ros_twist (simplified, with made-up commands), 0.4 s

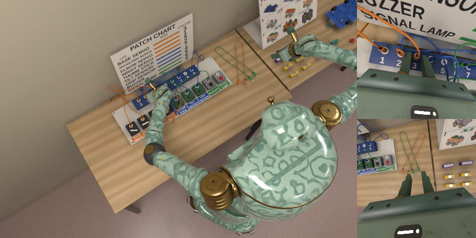R 416 -399 251, 49 4 -87, 7 -100 -1, 26. L 654 155 56, 58 -1 -82, -1 -100 0, 26. Base. Camera 35 424 1412, 29 -21 -93, -55 -83 1

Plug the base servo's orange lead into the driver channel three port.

right_twist: {linear: {x: 0.000, y: 0.000, z: 0.000}, angular: {x: 0.00, y: 0.00, z: 0.00}}
right_gripper: {position: 0.026}
left_twist: {linear: {x: -0.062, y: 0.002, z: 0.092}, angular: {x: 0.00, y: 0.00, z: 0.00}}
left_gripper: {position: 0.026}
cmd_vel: {linear: {x: 0.000, y: 0.000}, angular: {z: 0.000}}
